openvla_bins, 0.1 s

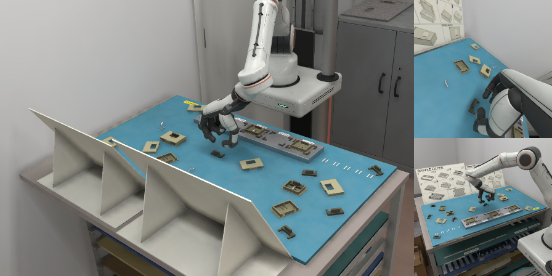R 40 21 1688, 6 86 50, -75 -29 59, 14, tips 24 41 155, 25 91 156, 9 62 106, -14 57 94, -31 55 84. Base. Camera 904, -7 -87 -50

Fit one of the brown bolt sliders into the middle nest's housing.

127 131 128 127 130 129 26 128 128 128 128 128 128 128 128 128 128 128 128 128 128 128 128 128 128
